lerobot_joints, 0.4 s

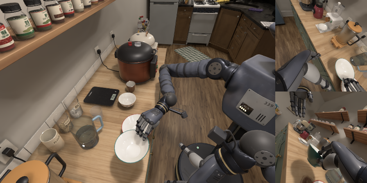R joints 26 63 -39 132 -4 -44 66, 546 -205 142, 70 15 -70, 67 22 71, 0, tips 20 41 123, 26 55 125, 4 50 125, -13 54 123, -28 50 110. L joints 84 27 -61 105 -115 88 -57, 559 -13 263, 7 -74 -67, -80 -45 41, 96, tips 15 12 123, 21 -106 124, 4 -106 125, -13 -107 122, -28 -104 102. Torso joints 706. Camera 738 80 723, -38 -64 -67, -84 54 -3
{"right_j1.pos": 25.8, "right_j2.pos": 63.1, "right_j3.pos": -39.2, "right_j4.pos": 132.4, "right_j5.pos": -4.0, "right_j6.pos": -43.7, "right_j7.pos": 65.6, "right_grip.pos": 0, "right_thumb_x.pos": 19.6, "right_thumb_y.pos": 41.0, "right_thumb_z.pos": 123.4, "right_index_x.pos": 26.3, "right_index_y.pos": 54.6, "right_index_z.pos": 125.2, "right_middle_x.pos": 4.0, "right_middle_y.pos": 50.3, "right_middle_z.pos": 124.5, "right_ring_x.pos": -13.0, "right_ring_y.pos": 54.3, "right_ring_z.pos": 122.6, "right_little_x.pos": -27.6, "right_little_y.pos": 50.5, "right_little_z.pos": 109.5, "left_j1.pos": 84.4, "left_j2.pos": 26.7, "left_j3.pos": -61.1, "left_j4.pos": 105.0, "left_j5.pos": -115.3, "left_j6.pos": 88.1, "left_j7.pos": -56.7, "left_grip.pos": 100, "left_thumb_x.pos": 15.0, "left_thumb_y.pos": 12.0, "left_thumb_z.pos": 123.1, "left_index_x.pos": 21.1, "left_index_y.pos": -105.6, "left_index_z.pos": 124.2, "left_middle_x.pos": 3.9, "left_middle_y.pos": -106.2, "left_middle_z.pos": 125.3, "left_ring_x.pos": -12.6, "left_ring_y.pos": -106.9, "left_ring_z.pos": 121.5, "left_little_x.pos": -28.2, "left_little_y.pos": -104.4, "left_little_z.pos": 102.2, "t1.pos": 706.3}

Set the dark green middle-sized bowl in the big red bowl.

{"right_j1.pos": 0.7, "right_j2.pos": 88.9, "right_j3.pos": -23.1, "right_j4.pos": 134.7, "right_j5.pos": -28.2, "right_j6.pos": -28.8, "right_j7.pos": 103.5, "right_grip.pos": 0, "right_thumb_x.pos": 15.6, "right_thumb_y.pos": 70.0, "right_thumb_z.pos": 108.4, "right_index_x.pos": 19.4, "right_index_y.pos": 36.4, "right_index_z.pos": 116.4, "right_middle_x.pos": 4.7, "right_middle_y.pos": 42.8, "right_middle_z.pos": 120.2, "right_ring_x.pos": -12.0, "right_ring_y.pos": 47.3, "right_ring_z.pos": 119.6, "right_little_x.pos": -27.5, "right_little_y.pos": 50.4, "right_little_z.pos": 109.5, "left_j1.pos": 84.3, "left_j2.pos": 26.8, "left_j3.pos": -61.1, "left_j4.pos": 104.9, "left_j5.pos": -115.3, "left_j6.pos": 88.0, "left_j7.pos": -56.8, "left_grip.pos": 100, "left_thumb_x.pos": 15.0, "left_thumb_y.pos": 12.0, "left_thumb_z.pos": 123.1, "left_index_x.pos": 21.1, "left_index_y.pos": -105.6, "left_index_z.pos": 124.2, "left_middle_x.pos": 3.9, "left_middle_y.pos": -106.2, "left_middle_z.pos": 125.3, "left_ring_x.pos": -12.6, "left_ring_y.pos": -106.9, "left_ring_z.pos": 121.5, "left_little_x.pos": -28.2, "left_little_y.pos": -104.4, "left_little_z.pos": 102.2, "t1.pos": 706.4}
